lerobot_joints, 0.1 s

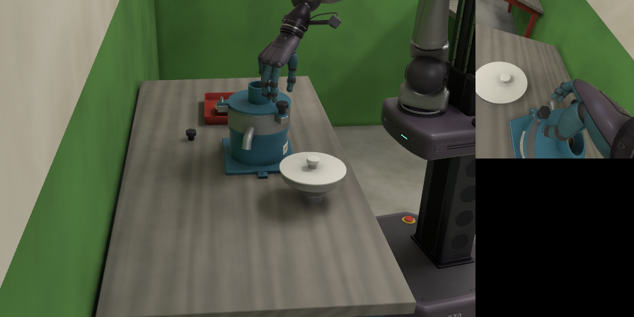R joints -45 14 -43 92 37 49 -47, 547 144 221, 0 0 -100, 82 57 0, 56, tips 15 11 124, 23 82 125, 6 82 125, -10 40 66, -21 39 60. Torso joints 491. Base. Camera 996 1455 784, -22 -85 -48, -97 25 0
{"j1.pos": -45.4, "j2.pos": 14.1, "j3.pos": -43.3, "j4.pos": 92.4, "j5.pos": 36.7, "j6.pos": 48.7, "j7.pos": -47.0, "grip.pos": 59, "thumb_x.pos": 15.3, "thumb_y.pos": 10.9, "thumb_z.pos": 124.2, "index_x.pos": 23.5, "index_y.pos": 82.5, "index_z.pos": 124.9, "middle_x.pos": 6.2, "middle_y.pos": 82.3, "middle_z.pos": 125.1, "ring_x.pos": -10.2, "ring_y.pos": 40.0, "ring_z.pos": 65.8, "little_x.pos": -21.1, "little_y.pos": 38.7, "little_z.pos": 59.9, "t1.pos": 490.6, "forward.pos": 0.0, "left.pos": 0.0, "turn_left.pos": 0.0}

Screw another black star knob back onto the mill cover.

{"j1.pos": -38.5, "j2.pos": 17.5, "j3.pos": -44.2, "j4.pos": 84.3, "j5.pos": 40.4, "j6.pos": 57.0, "j7.pos": -51.4, "grip.pos": 59, "thumb_x.pos": 15.4, "thumb_y.pos": 10.6, "thumb_z.pos": 124.3, "index_x.pos": 23.5, "index_y.pos": 82.7, "index_z.pos": 124.9, "middle_x.pos": 6.2, "middle_y.pos": 82.5, "middle_z.pos": 125.1, "ring_x.pos": -10.3, "ring_y.pos": 40.2, "ring_z.pos": 65.9, "little_x.pos": -20.7, "little_y.pos": 38.7, "little_z.pos": 59.8, "t1.pos": 489.9, "forward.pos": 0.2, "left.pos": 0.1, "turn_left.pos": 0.0}
